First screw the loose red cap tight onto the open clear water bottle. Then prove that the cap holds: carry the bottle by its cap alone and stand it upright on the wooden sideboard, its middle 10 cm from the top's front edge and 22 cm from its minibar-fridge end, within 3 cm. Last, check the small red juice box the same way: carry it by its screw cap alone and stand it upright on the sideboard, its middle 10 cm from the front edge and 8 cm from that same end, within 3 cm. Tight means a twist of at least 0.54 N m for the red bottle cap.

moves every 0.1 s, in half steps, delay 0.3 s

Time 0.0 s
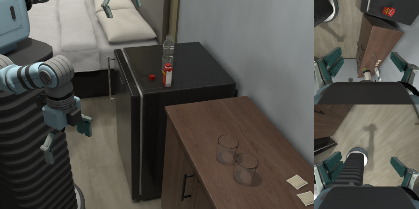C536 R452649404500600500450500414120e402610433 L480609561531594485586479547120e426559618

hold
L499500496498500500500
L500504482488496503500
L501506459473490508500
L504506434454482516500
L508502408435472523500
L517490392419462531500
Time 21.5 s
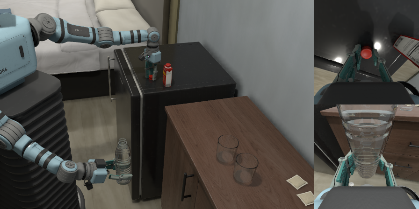C536 R483735465583539540544500410057e384687460 L509713615500600500564500423030e451654599

L498468500
L498482500
hold
hold
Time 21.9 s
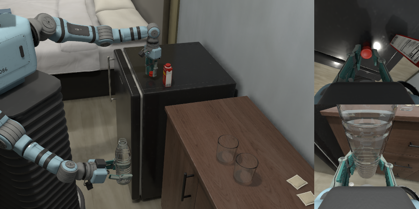C536 R483735465583539540544500410057e384687460 L509707615500600500564500423030e451652601

hold
L496490480502498498500
L493480459503496495500
L490472437501492496500
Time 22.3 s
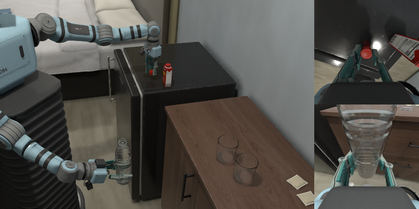C536 R483735465583539540544500410057e384687460 L509705615500600500564500423030e451651601

L491468416495488495500
L499472406492480494500
L507482404488472492500
L514488407486466491500
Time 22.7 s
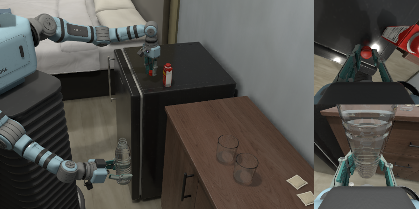C536 R483735465583539540544500410057e384687460 L508701605504600503568500426030e447654604

L519492412483466489500
L520494407482466492500
L518494400482468494500
L515494394484470493500
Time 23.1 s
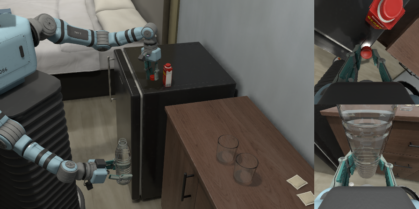C536 R483735465583539540544500410057e384687460 L511697585510599498581490443030e448658600

L512494391483470496500
L510494389481472498500
L508494390484476500500
L504494388486478501500
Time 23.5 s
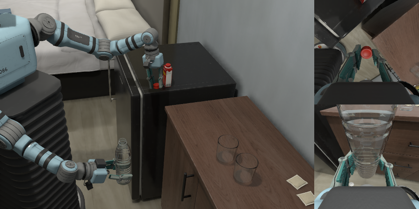C536 R483735465583539540544500410057e384687460 L514696564516598490592481465030e452664588

L500494389486480503500
L496494392489482505500
L492494393491482506500
L490494392494482508500
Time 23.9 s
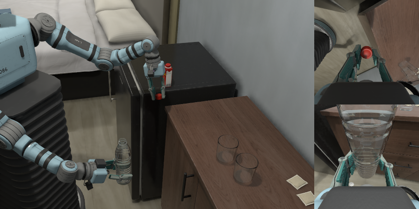C536 R483735465583539540544500410057e384687460 L516695540518597482597479485030e456667570

L486492392496484509500
L478490392498484509500
L472488396500484508500
L463484398502484508500
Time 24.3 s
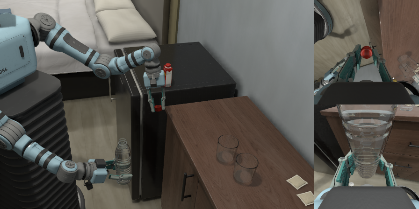C536 R483735465583539540544500410057e384687460 L515694519515597479599484498030e457666551

L455478401506484509500
L449474409510484508500
L441472413512484508500
L436472418512484508500
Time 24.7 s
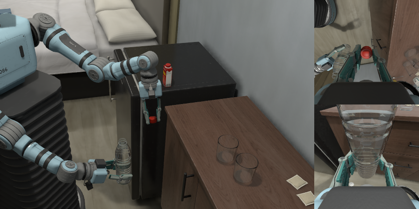C536 R483735465583539540544500410057e384687460 L508691494510598483599492512030e454660532

L433476423514484509500
L432486435510482510500
L436496451506480507500
L447502465503482505500
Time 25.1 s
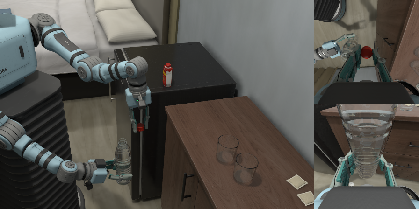C536 R483735465583539540544500410057e384687460 L498686477506599492597496522030e449650516

L460504478503486505500
L479502490501492504500
hold
L498500500
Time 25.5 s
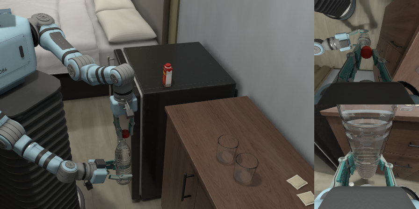C536 R483735465583539540544500410057e384687460 L484685465502600499594498535030e442644507

hold
hold
hold
hold
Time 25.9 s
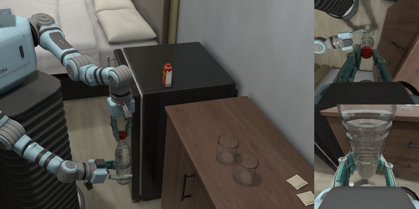C536 R483735465583539540544500410057e384687460 L482685464500600500592500539030e441644506

L498498502
hold
hold
hold
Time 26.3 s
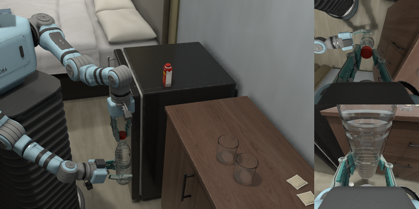C536 R483735465583539540544500410057e384687460 L482686464500600500592500538030e441644506

L500500502500500502500
L500502502
L502506500
L500508500500500500500
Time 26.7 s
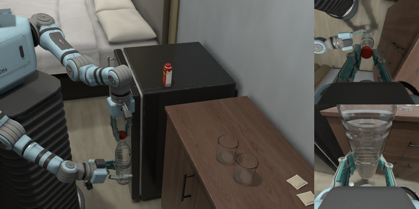C536 R483735465583539540544500410057e384687460 L482685464500600500592500538030e441644506

L498506500
L498506500
L498508500
L500508500
